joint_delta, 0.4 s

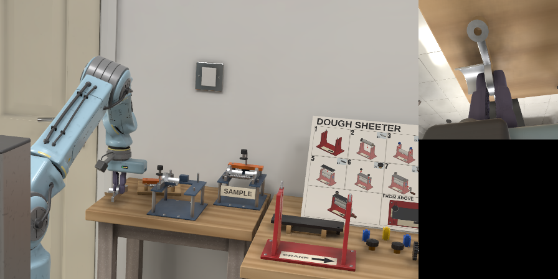R joints 13 50 24 77 -40 67 -5, 674 3 42, 0 0 -100, 3 -100 0, 7. Torso joints 488. Camera -1117 -629 604, 96 20 -21, 22 -97 6

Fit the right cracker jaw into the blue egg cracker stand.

R564459518453482605392493
